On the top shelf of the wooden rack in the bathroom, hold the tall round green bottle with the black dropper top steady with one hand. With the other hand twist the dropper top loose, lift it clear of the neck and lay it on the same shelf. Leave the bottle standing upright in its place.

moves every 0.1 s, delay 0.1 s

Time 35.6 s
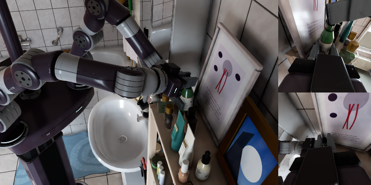C541 R540621402577537552556500417019e429604394 L540643399544508411411500455035e467591472

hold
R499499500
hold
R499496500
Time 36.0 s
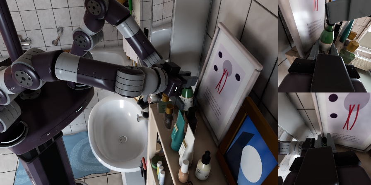C541 R540621403577537552556500417018e429604394 L540643399544508411411500455035e467591472

R498491501e501493500 Le501502500
R497490500499502500500e498490501
R495494497498505502500e492490504
R492495494497509503500
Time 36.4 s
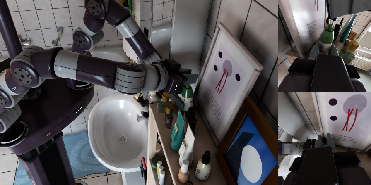C541 R540618403577538552556500417018e429602394 L540643399544509411411500455035e467591473

R489498491496513505500
R486498488494516505500
R485498487494517505500
R485498486494518505500
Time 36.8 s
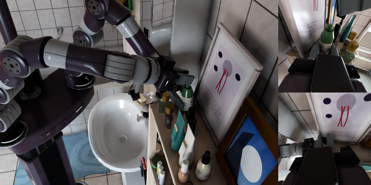C541 R536617399582544535541498409018e422595398 L540643399544508411411500455035e467591472

R484498485495518505500
R483498485495517504500
R482499484494518503500
R481501484494518502500
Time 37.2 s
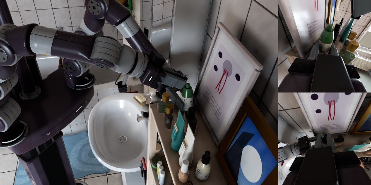C541 R530616393585551511517493402018e413590403 L540643399544508411411500455035e467591472

R480503482494518500500
R480505480494518499500
R480507479495519498500
R480511477495519497500
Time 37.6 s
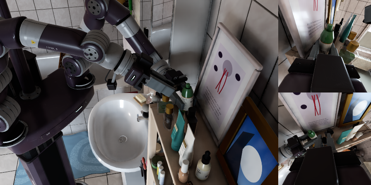C541 R522618385584551484491485402018e404587406 L540643399544508411411500455035e467591472

R481516474495518495500
R484521471496516493500e495501501 Le500501500
R488527469498513491500
R494531468500510489500
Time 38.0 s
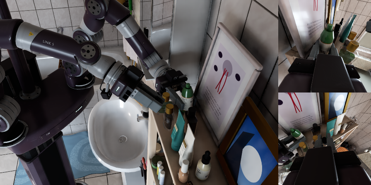C541 R515623376581545463469481407018e400586407 L540643399544508411411500455035e467591472

R500532466503506489500
R506533467506502491500e514528488
R511528473508499495500e515526487 Le497503501
R514521479508498498500e516524487 Le499501501
